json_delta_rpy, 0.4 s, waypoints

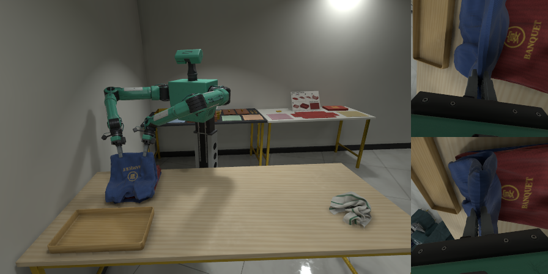R 640 -210 226, 29 38 -88, -79 -42 -44, 6. L 569 -77 228, 49 3 -87, -79 -42 -45, 8. Base. Camera 1506 847 797, -83 -43 -35, -45 89 -3

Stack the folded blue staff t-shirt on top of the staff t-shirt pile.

{"right": {"position": {"x": -101.3, "y": -57.3, "z": -109.5}, "rotation": {"roll": 1.7, "pitch": -2.6, "yaw": -0.1}, "grip": 0.04}, "left": {"position": {"x": -99.3, "y": -55.6, "z": -108.9}, "rotation": {"roll": 1.5, "pitch": -3.4, "yaw": -0.3}, "grip": 0.05}, "base": {"forward": 0.0, "left": 0.1, "turn_left": 0.0}}
